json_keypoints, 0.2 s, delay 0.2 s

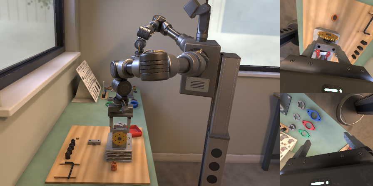R 446 -218 1146, 0 0 -100, -92 39 0, 110. L 373 451 1029, 0 0 -100, 96 27 0, 65. Base. Camera 88 1431 1533, 19 -93 -30, -97 -22 6
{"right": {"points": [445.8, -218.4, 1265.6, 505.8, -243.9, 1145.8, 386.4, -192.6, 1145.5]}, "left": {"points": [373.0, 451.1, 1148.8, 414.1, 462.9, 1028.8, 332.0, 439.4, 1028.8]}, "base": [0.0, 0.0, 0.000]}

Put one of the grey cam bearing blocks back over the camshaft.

{"right": {"points": [445.7, -218.6, 1265.6, 505.8, -244.1, 1145.7, 386.3, -192.8, 1145.5]}, "left": {"points": [373.0, 450.2, 1138.9, 408.4, 460.2, 1018.9, 337.8, 440.3, 1018.8]}}
